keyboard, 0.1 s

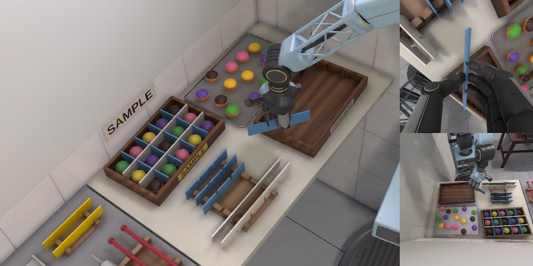R 69 1376 1164, -1 99 15, -21 -15 97, 0, tips 0 -12 175, 30 11 178, 0 11 178, -30 11 178. Base. Camera 1508, -10 77 63, 99 13 0

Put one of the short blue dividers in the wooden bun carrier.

> d12 w16 e4
